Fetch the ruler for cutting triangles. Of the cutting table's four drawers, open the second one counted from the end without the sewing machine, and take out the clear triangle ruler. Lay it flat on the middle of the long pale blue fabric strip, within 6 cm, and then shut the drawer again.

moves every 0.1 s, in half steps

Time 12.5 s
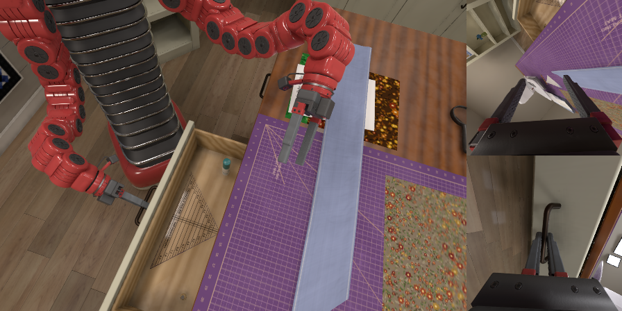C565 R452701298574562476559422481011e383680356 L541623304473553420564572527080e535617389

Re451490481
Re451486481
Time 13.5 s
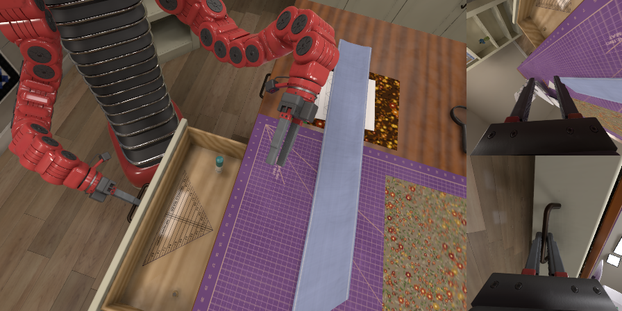C565 R445701300574562476559422481011e364674353 L533628305471554421564572525033e530623387

R477510508 L472514503502504499500
R477510508 L473512503502504499500
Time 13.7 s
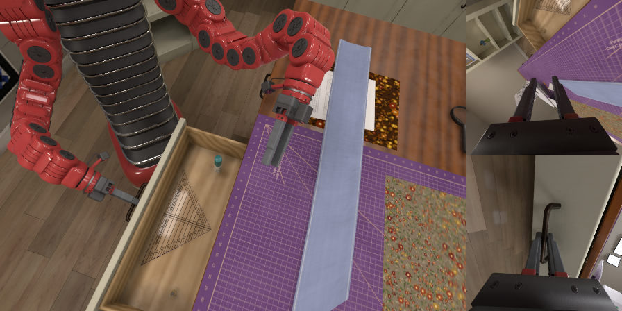C565 R445701300574562476560422481011e363674353 L531629305470554421564572525032e528625386

R477510508 L472510503
R475510508 L472510505502504499500
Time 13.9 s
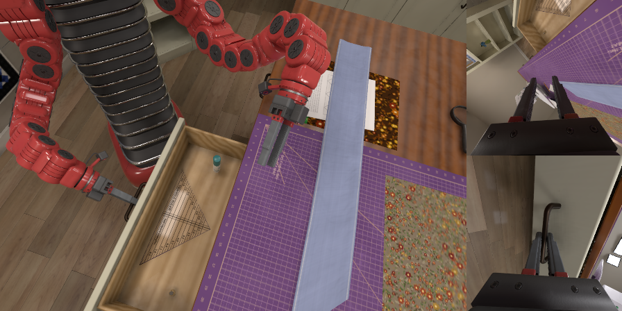C565 R443701301574562476560422481011e362674354 L528630306470554422565572525032e526626386

R475510508 L473512503
R475510508e492502503 L475514502503502501500e506522498
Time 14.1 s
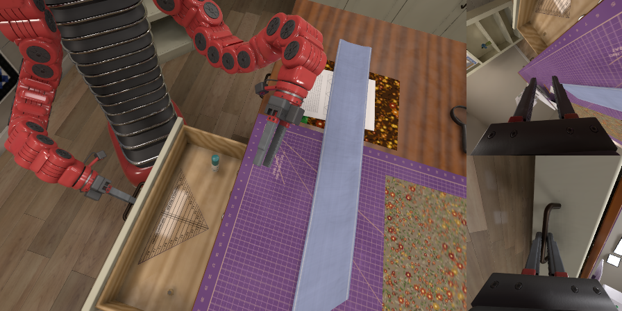C565 R442701301574562476560422481011e361674354 L526632306469555423565572524032e525628385

R475510508e491502505 L472512503503502501500e516526505
R462510513e480500515 L444522510504506499500e505536509
